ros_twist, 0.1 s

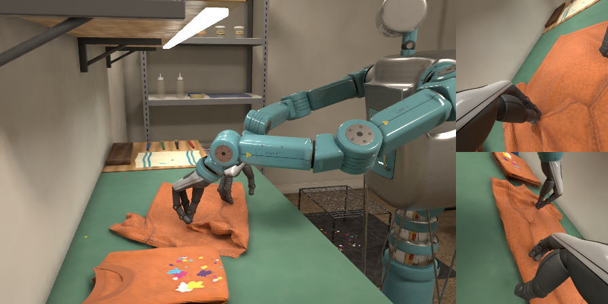R 576 70 24, -15 -9 -98, 86 48 -17, 60, tips 15 9 125, 21 84 126, 4 84 126. L 713 246 33, 2 -1 -100, -92 39 -2, 0, tips 15 -47 125, 22 -50 126, 6 -46 125. Base. Camera 628 1109 414, -1 -97 -24, -100 1 0

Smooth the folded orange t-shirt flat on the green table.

right_twist: {linear: {x: 0.000, y: 0.000, z: 0.000}, angular: {x: 0.00, y: 0.00, z: 0.00}}
right_gripper: {position: 0.061}
right_thumb: {thumb_x: 0.000, thumb_y: 0.000, thumb_z: 0.000}
right_index: {index_x: 0.000, index_y: 0.000, index_z: 0.000}
right_middle: {middle_x: 0.000, middle_y: 0.000, middle_z: 0.000}
left_twist: {linear: {x: 0.009, y: 0.009, z: -0.016}, angular: {x: 0.00, y: 0.00, z: 0.00}}
left_gripper: {position: 0.000}
left_thumb: {thumb_x: 0.000, thumb_y: 0.000, thumb_z: 0.000}
left_index: {index_x: 0.000, index_y: 0.000, index_z: 0.000}
left_middle: {middle_x: 0.000, middle_y: 0.000, middle_z: 0.000}
cmd_vel: {linear: {x: 0.000, y: 0.000}, angular: {z: 0.00}}
